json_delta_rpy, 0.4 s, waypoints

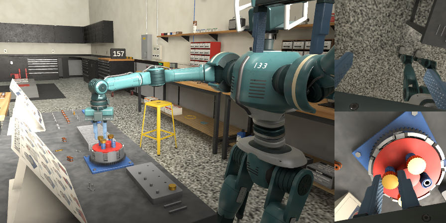R 600 -321 992, 0 0 -100, -93 36 0, 24. L 435 408 1360, 0 0 -100, 0 -100 0, 110. Base. Camera 836 738 1355, -45 -86 -23, -89 46 1

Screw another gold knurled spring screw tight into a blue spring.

{"right": {"position": {"x": 0.6, "y": 0.8, "z": 0.0}, "rotation": {"roll": -0.1, "pitch": -0.3, "yaw": -37.5}, "grip": 0.00}, "left": {"position": {"x": 0.0, "y": 0.0, "z": 0.1}}, "base": {"forward": -0.1, "left": 0.0, "turn_left": 0.0}}
